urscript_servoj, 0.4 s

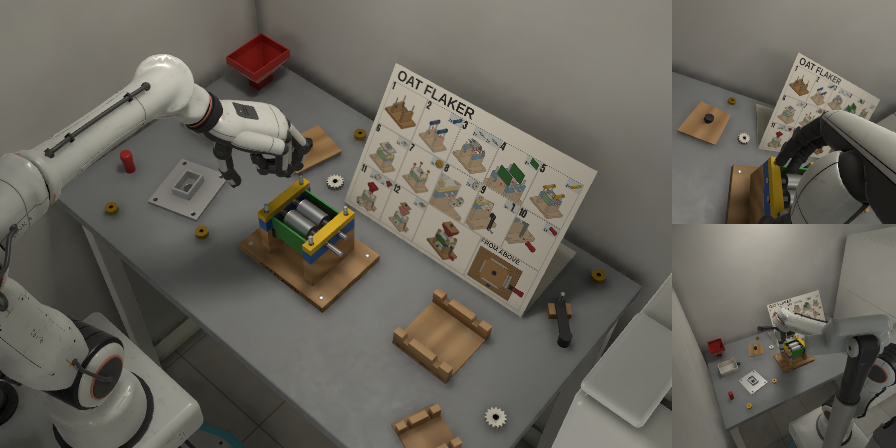R joints -16 -19 122 -48 62 41, 506 44 1042, 1 0 -100, 88 -47 1, 70, tips 22 19 177, 33 109 178, 9 111 178, -14 57 94, -31 55 85. Torso joints 418. Base. Camera -110 -724 2101, 45 43 -78, 67 -74 -2
servoj([-0.2706, -0.3393, 2.1329, -0.8406, 1.0750, 0.7131])
rq_move(124)
set_thumb([0.022, 0.019, 0.177])
set_index([0.033, 0.109, 0.178])
set_middle([0.009, 0.111, 0.178])
set_ring([-0.014, 0.057, 0.094])
set_little([-0.031, 0.055, 0.085])
set_torso([0.418])
set_base([0.000, 0.000, 0.0000])

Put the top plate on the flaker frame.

servoj([-0.5913, -0.1443, 1.9800, -1.0986, 1.4840, 1.1614])
rq_move(148)
set_thumb([0.022, 0.025, 0.177])
set_index([0.033, 0.104, 0.178])
set_middle([0.009, 0.104, 0.178])
set_ring([-0.014, 0.056, 0.093])
set_little([-0.030, 0.055, 0.085])
set_base([0.000, 0.000, 0.0002])
